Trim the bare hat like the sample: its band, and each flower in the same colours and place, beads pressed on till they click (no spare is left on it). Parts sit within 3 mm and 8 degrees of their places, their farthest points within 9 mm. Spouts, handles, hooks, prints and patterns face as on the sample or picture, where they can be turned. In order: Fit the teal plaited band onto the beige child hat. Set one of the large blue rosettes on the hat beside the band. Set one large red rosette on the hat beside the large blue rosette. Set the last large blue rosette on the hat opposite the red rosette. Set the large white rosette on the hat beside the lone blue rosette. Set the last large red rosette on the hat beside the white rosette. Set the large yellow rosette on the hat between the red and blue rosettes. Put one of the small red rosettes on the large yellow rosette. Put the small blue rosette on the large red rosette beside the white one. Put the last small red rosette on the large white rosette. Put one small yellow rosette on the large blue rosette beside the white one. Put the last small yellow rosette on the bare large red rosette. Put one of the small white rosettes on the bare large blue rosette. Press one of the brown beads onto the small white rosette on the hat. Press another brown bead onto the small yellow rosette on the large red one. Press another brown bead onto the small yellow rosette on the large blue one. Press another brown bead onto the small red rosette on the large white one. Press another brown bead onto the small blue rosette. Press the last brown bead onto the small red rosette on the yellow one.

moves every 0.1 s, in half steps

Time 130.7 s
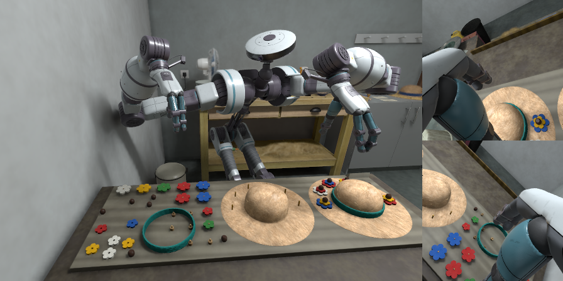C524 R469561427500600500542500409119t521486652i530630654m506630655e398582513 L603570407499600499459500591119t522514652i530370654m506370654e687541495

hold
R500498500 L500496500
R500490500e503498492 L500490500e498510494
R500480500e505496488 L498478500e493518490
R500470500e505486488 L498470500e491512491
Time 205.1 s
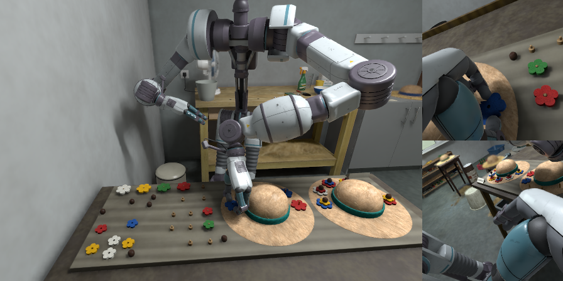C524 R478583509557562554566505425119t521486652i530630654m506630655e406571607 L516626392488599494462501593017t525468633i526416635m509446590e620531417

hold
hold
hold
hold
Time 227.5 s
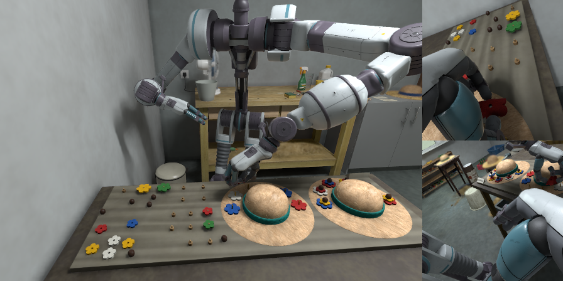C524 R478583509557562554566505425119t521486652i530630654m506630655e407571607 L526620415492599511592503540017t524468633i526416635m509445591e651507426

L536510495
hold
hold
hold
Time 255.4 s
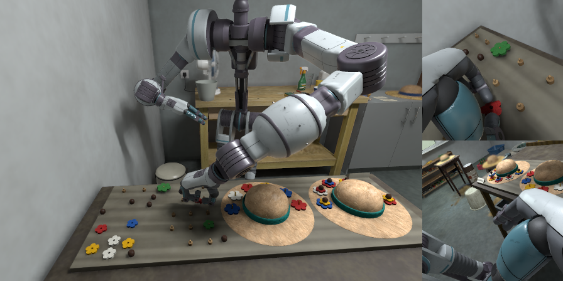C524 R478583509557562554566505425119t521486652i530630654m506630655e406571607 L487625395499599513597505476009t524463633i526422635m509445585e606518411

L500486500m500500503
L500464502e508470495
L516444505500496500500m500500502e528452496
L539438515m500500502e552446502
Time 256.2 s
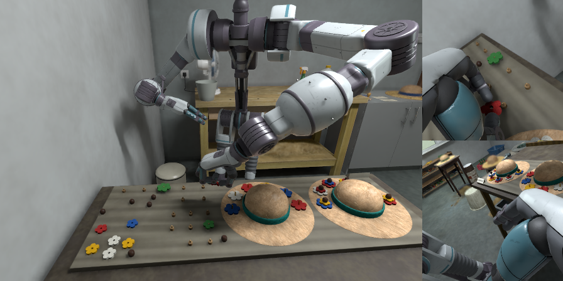C524 R478583509557562554566505425119t521486652i530630654m506630655e407571607 L504611401498599513598505481010t524463633i526421635m509445590e626505414

L605500538502496500500e599484541
L603498537500494500500e598486545
L603504539500494500500t500499500e596490549
L603506541502494500500m500500499e592494553
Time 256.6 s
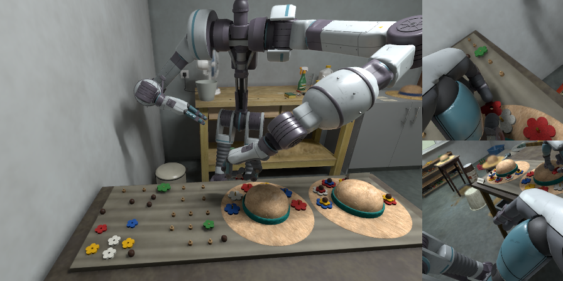C524 R478583509557562554566505425119t521486652i530630654m506630655e406571607 L523610408497599512599505484010t524464633i526421635m509446590e647502423

L601510537502496500500e586496558
L599522537502496498500
L580540530502496498500
L556550520
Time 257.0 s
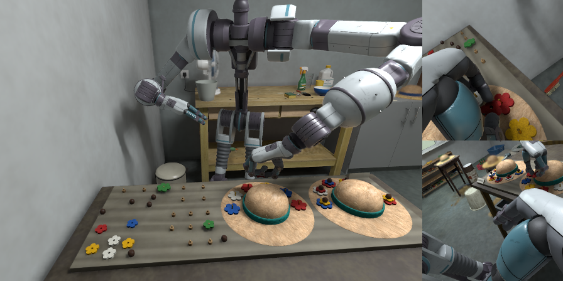C524 R478583509557562554566505425119t521486652i530630654m506630655e406571607 L544614416497599513599505488010t524464633i526421635m509446590e663502435

L529542510500498500500
L510522503
hold
hold
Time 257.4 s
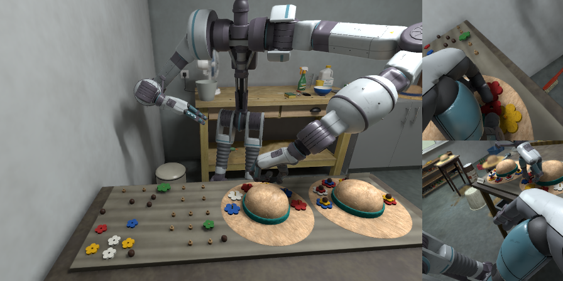C524 R478583509557562554566505425119t521486652i530630654m506630655e406571607 L549621418496599513599505489010t524463633i526421635m509446590e665505437

L500500500502500498500
L506504506512500495500
L511510511522500492500e485504487
L509516511525500490500
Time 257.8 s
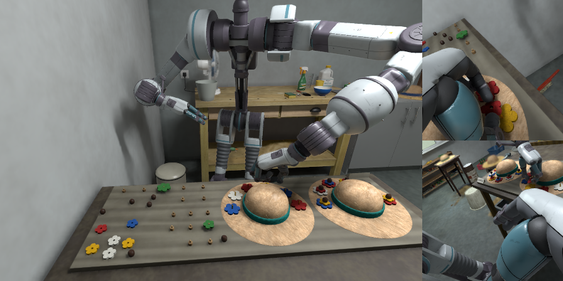C524 R478583509557562554566505425119t521486652i530630654m506630655e406571607 L550621419499598520599503490010t524463633i526421635m509446590e663506436

L505518508521500490500
L500518504
L500516502504500498500
L500512500
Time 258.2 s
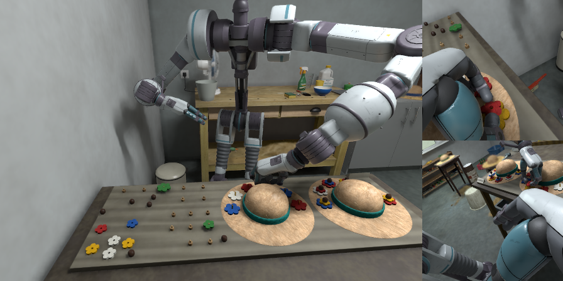C524 R478583509557562554566505425119t521486652i530630654m506630655e406571607 L551625421503596529599500490010t524463633i526421635m509446590e660508433

L500508500
hold
hold
hold
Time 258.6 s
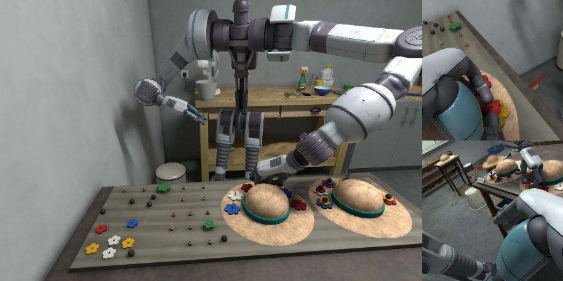C524 R478583509557562554566505425119t521486652i530630654m506630655e406571607 L551626421504596529599499490010t524463633i526421635m509446590e660508433

L502500500
Lt500502500i500498500m500500501
Lt500505500i499495500m500500502
Lt500506500i499493500m500500503
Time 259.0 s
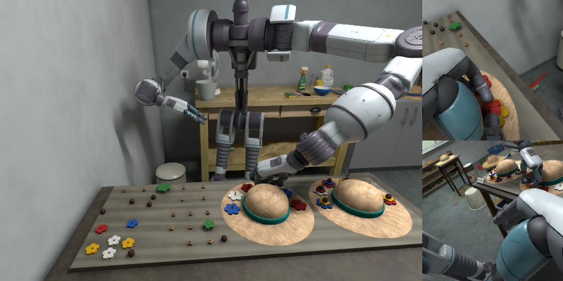C524 R478583509557562554566505425119t521486652i530630654m506630655e406571607 L551626421504596529599499490012t524465633i526419635m509446590e660508433

Li499494500
hold
L500498500
L500482500
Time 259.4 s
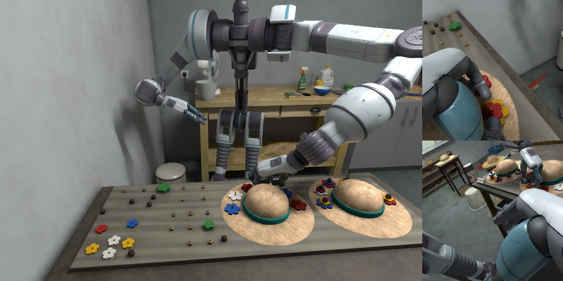C524 R478583509557562554566505425119t521486652i530630654m506630655e406571607 L551626421504596529599499490019t524469633i525414635m509446593e660508433

L498460500
L488436495e508466503
L469428488498500502500e495464492
L438442474e466474470
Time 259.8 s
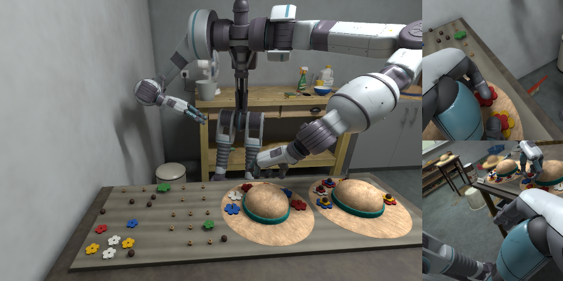C524 R478583509557562554566505425119t521486652i530630654m506630655e406571607 L548615420503596528600500490019t524469633i525414635m509446593e661503433

L411468462498502500500e436492450
L394484452496502500500e416500442
L392494452494500502500e410504444
L392498454e408506449
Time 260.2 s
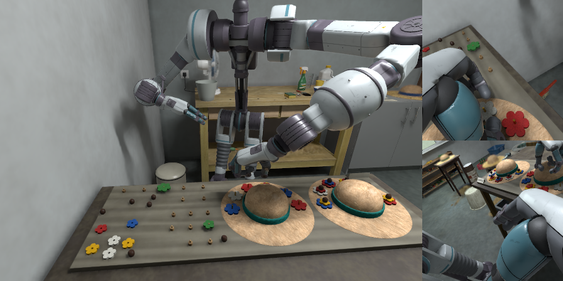C524 R478583509557562554566505425119t521486652i530630654m506630655e406571607 L529610411502597526599501489019t524469633i525414635m509446593e646502423

L394500456496500502500e406510455
L394500454494500502500e405512459
L394500452494500502500e407512465
L394504454494500502500e405514467
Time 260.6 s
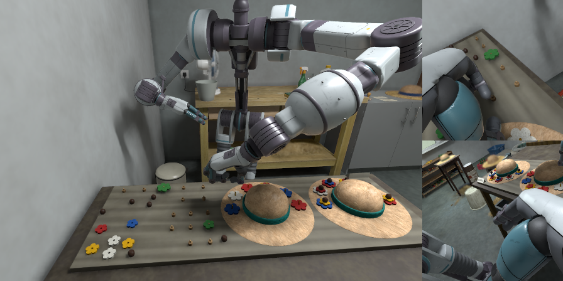C524 R478583509557562554566505425119t521486652i530630654m506630655e406571607 L507610402501597524599501489019t524469633i525414635m509446593e626504414

L394502452494500502500e404516473
L394498452494500502500e402516477
L394500454494500502500e400516481
L394502456494500502500e399520485
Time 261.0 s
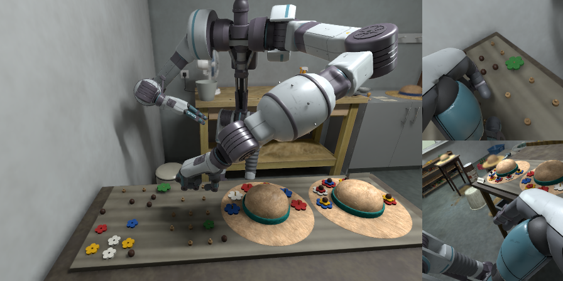C524 R478583509557562554566505425119t521486652i530630654m506630655e406571607 L485610392500598521599502488019t524469633i525414635m509446593e606507409

L392502454494500502500e399522491
L392498452492500503500e395522496
L394502454e392524502
L394506454494500502500e388528508
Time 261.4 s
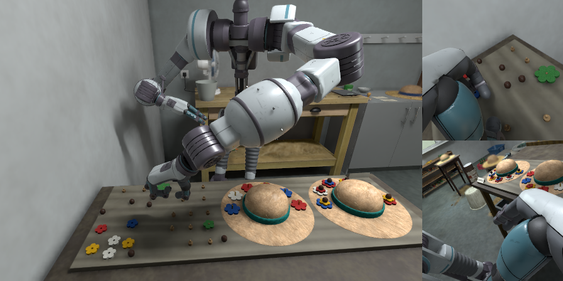C524 R478583509557562554566505425119t521486652i530630654m506630655e406571607 L463610383499598519599503488019t524469633i525414635m509446593e584512408

L396516453494500502500e383536517
L400534455492500503500e379548525
L409550459492500503500e380558535
L436566471e401562539
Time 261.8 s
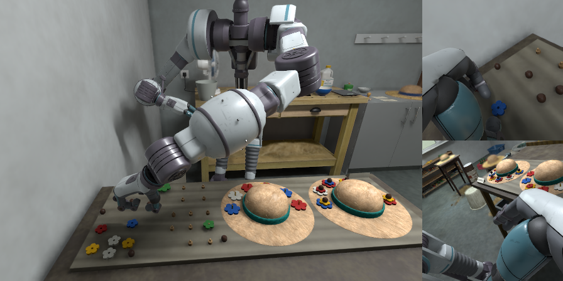C524 R478583509557562554566505425119t521486652i530630654m506630655e406571607 L443616374498599516599504488019t524469633i525414635m509446593e559522413

L465570485494500502500e430556535
L487546491e467532520
hold
L504504498
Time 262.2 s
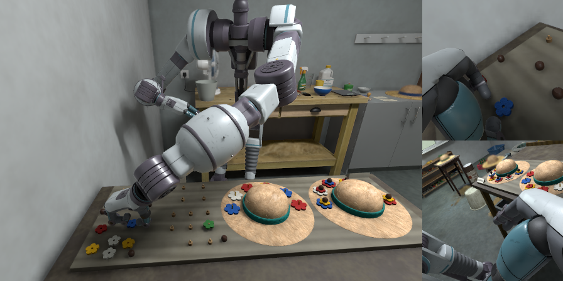C524 R478583509557562554566505425119t521486652i530630654m506630655e406571607 L438625372497599514599505487019t524469633i525413635m509446593e549529418

hold
hold
hold
L500502498
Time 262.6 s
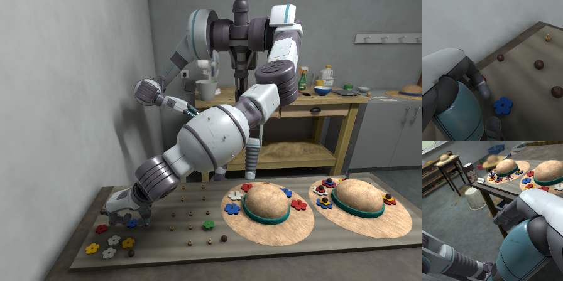C524 R478583509557562554566505425119t521486652i530630654m506630655e406571607 L438625372497599514599505488019t524469633i525413635m509446593e550529417

hold
hold
hold
L495500510
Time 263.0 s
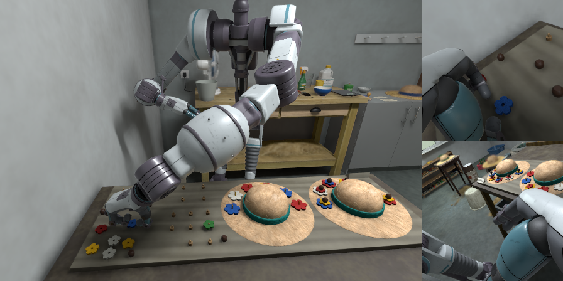C524 R478583509557562554566505425119t521486652i530630654m506630655e406571607 L438626372497599514599505488019t524469633i525413635m509446593e549530418

L489502521
L490504525
L493508521
L497514510
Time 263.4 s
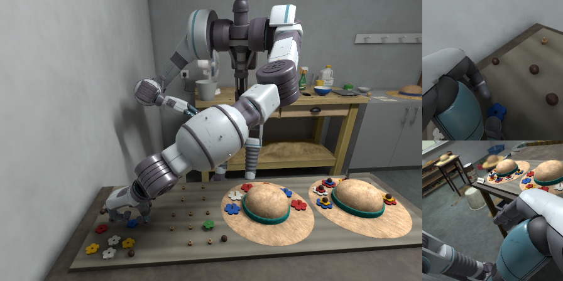C524 R478583509557562554566505425119t521486652i530630654m506630655e406571607 L436627376497599514599505488019t524469633i525413635m509446593e550529417

L496522504
L498524500
L498518500
L500510500
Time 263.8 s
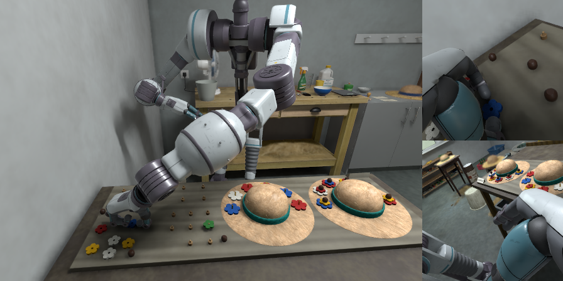C524 R478583509557562554566505425119t521486652i530630654m506630655e406571607 L436630376497599514599505488020t524470633i525413635m509446593e549533419

hold
Lt500501501
L500504500t500501501
Lt500499501i500502500
Lt500496501i500505500
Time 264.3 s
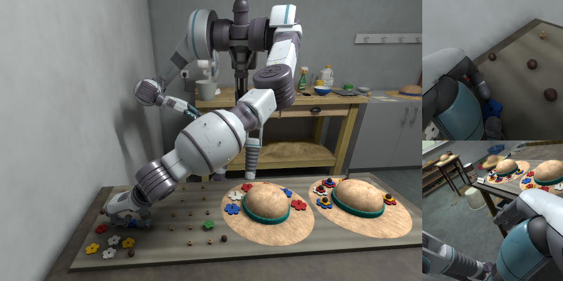C524 R478583509557562554566505425119t521486652i530630654m506630655e406571607 L436631376497599514599505488019t524469633i525414635m509446593e548533419

hold
Li501505500
Lt500497500
Lt500497500i500502500
